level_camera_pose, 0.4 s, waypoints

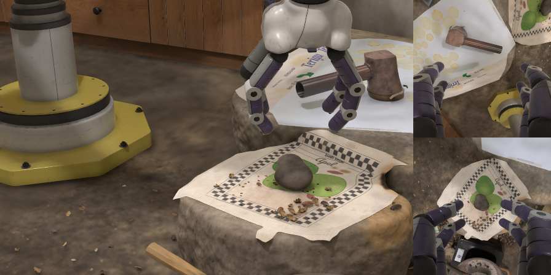R 155 452 1176, -2 97 25, 100 1 5, 99, tips 30 -62 234, 29 62 235, -29 63 234, -29 -63 234. L 244 315 1603, 0 100 0, -79 0 -61, 202, tips 29 117 235, 29 -117 235, -29 -117 235, -29 117 235. Camera 813, -1 39 92, 100 3 0
R539613544498597525600501505099t500500500i500500500m500500500r500500500 L561579651500600500421500439202t500500500i500500500m500500500r500500500

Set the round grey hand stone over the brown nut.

done
